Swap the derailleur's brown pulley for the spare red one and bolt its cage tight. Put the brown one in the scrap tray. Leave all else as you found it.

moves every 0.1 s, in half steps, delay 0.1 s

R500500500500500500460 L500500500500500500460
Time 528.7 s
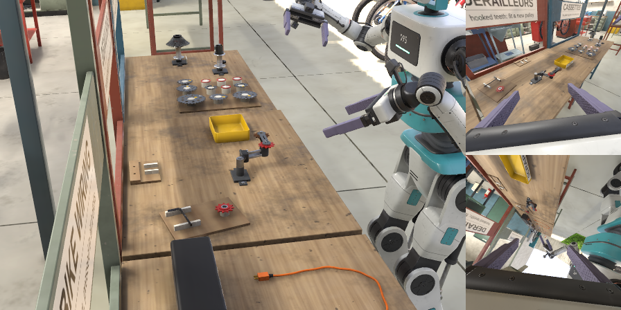C525 R560625755492533406595532503128e628644824 L563645609431550553555488583128e660667576

R498500491501498504460 L498506493496500499460
R494498476501496511460 L494514484488500499460
R489494446502492525500 L486528467474500496460
R480492415502488540500 L478544447458498494460
R475496397506486549460 L477550434451500490460
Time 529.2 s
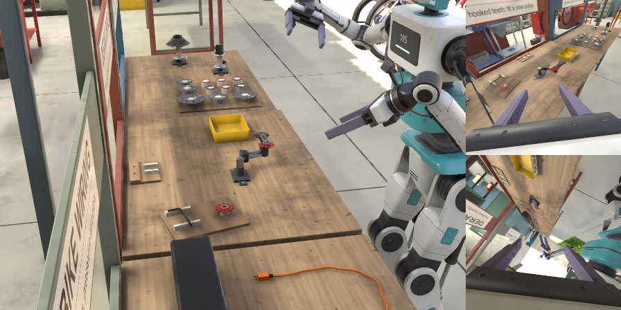C525 R558625747492533406589544509102e626643824 L561650603432558545554499584072e660665574

R472504392511486554460 L482546433452502488460
R472512392515486555460 L486540433453502488476
R469522393519486556474e421520461 L493536430454504486500
R468530391522486559500e410536442 L495530429453506484500
R467538384532484562500e400526429 L499526423451506481500
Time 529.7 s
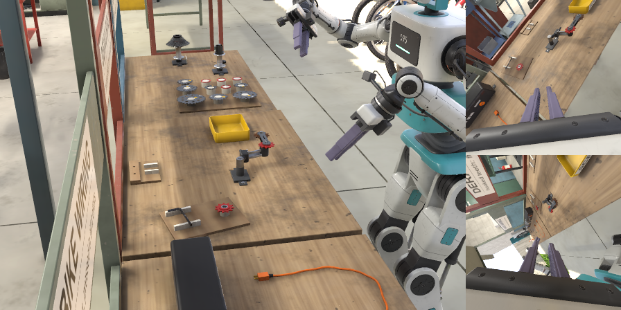C525 R550628718487542410554579529026e610639820 L557661585441580515559529576018e659650564

R468546382540482564500 L505520417450506477500e479440478
R472546392541482558500 L511514416451508475500e470454486
R476542409537484549500 L512506420455508474500
R483530438528488536500 L511500441466506479500
R489520462519492523500 L509498463477504486500
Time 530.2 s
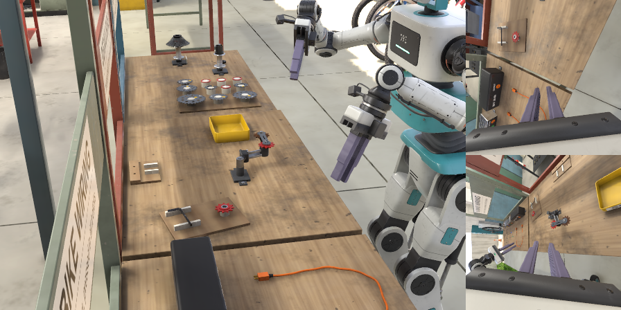C525 R543640690475561425505578562026e584642799 L559665563460589480572544554018e653636559

R494510482510498511500 L506500483487502493500
R500502494503500503500
R500500500
hold
hold
hold
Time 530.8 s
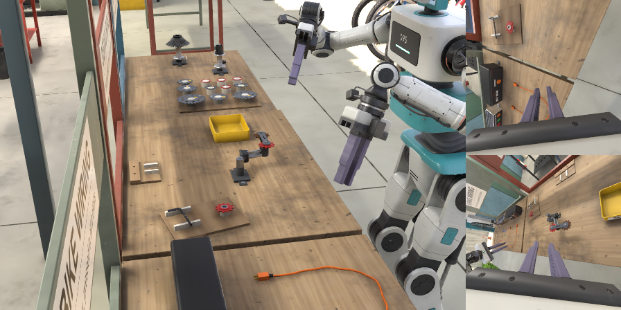C525 R542642686472564429498574568026e580641793 L560665560464589474575545549018e650635559

B503500499
B511500495
B524500490
B537499484
B548499479
L496502501 B555499476
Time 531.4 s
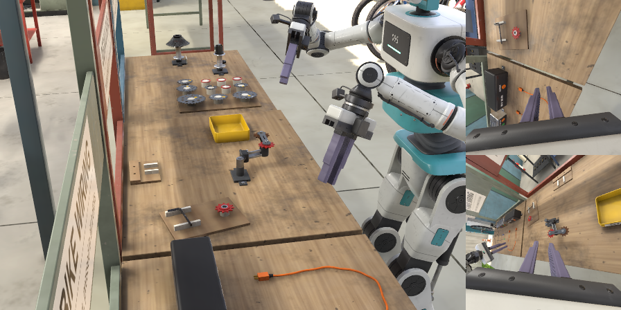C525 R532642689469564430500574568026e573641794 L547665561463589475576545547018e637635558

B560499474
B562498473
B561498473
B556499475
B548499479
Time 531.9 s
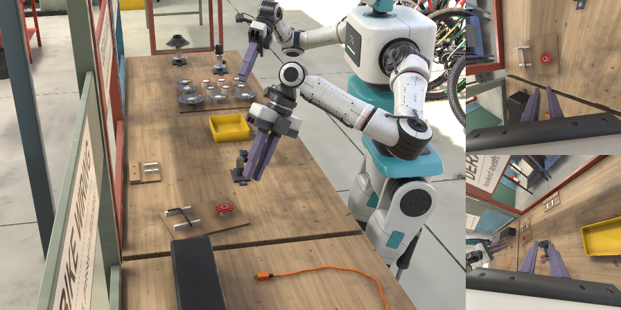C525 R499642699463564433507574567026e551641800 L501665570461589479580545539018e591636559

B539499483
B527500488
B514500493
hold
L504496499
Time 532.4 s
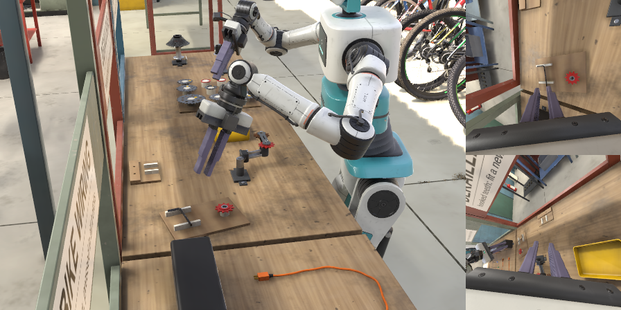C525 R481642706459565435511574567026e539641803 L475666578460590481583544535018e564636561

hold
hold
hold
hold
hold
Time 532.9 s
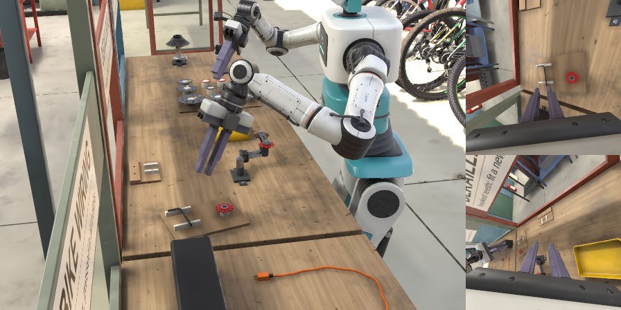C525 R482642706459564435511574567026e539641803 L476665578459589481582545535018e565636561

L492512498
L484528496
L471552491500502500500
L462570488500504500500
L467580492500504500500
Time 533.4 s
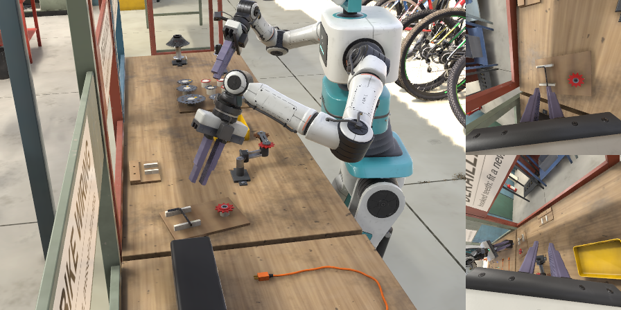C525 R481642706459564435511574567026e539641804 L471673576459589481583545534018e564638562

L477578494
L488560497
L496538499
L500518500
hold
